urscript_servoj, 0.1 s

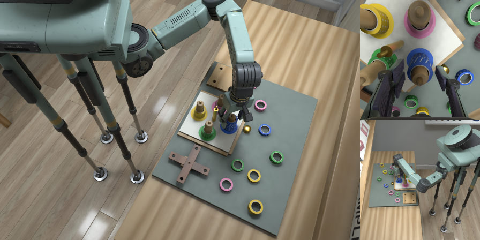R joints -32 109 76 114 66 94 -15, 589 -204 958, -1 -1 -100, 94 34 -1, 58. Torso joints 618. Base. Camera 419 -686 1819, -2 48 -88, 100 3 0
servoj([-0.5656, 1.9107, 1.3257, 1.9955, 1.1544, 1.6372, -0.2662])
rq_move(131)
set_torso([0.618])
set_base([0.000, 0.000, 0.0000])

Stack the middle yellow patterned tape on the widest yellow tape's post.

servoj([-0.5655, 1.9200, 1.3117, 1.9854, 1.1410, 1.6485, -0.2629])
